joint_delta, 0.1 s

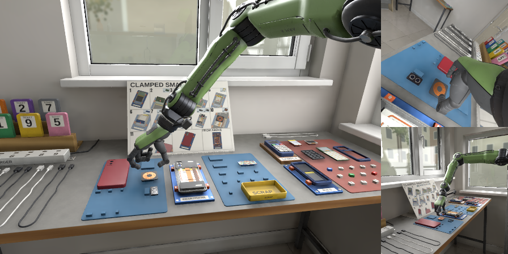R joints -52 97 89 4 94, 402 -520 35, 0 0 -100, 100 7 0, 33, tips 15 14 109, 15 80 111, 6 44 74, -10 40 66. Torso joints 669. Base. Camera 383 94 375, -16 -93 -32, -99 17 2

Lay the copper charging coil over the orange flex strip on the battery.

R499500500500500501t500500501i500500500m500500499r500500499 T488 B500500500
